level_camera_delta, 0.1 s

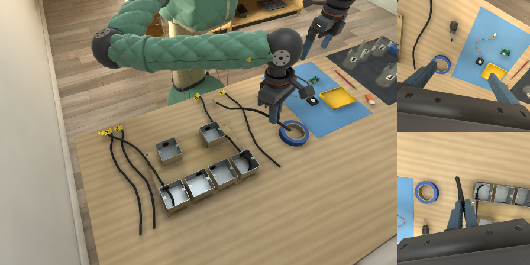R 232 502 406, 18 97 -18, -70 0 -72, 7. L 409 457 674, 0 100 0, 81 0 59, 110. Camera 1539, 2 82 57, 100 -2 0

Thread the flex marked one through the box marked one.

R479456525500503500493 L500500500500500500500
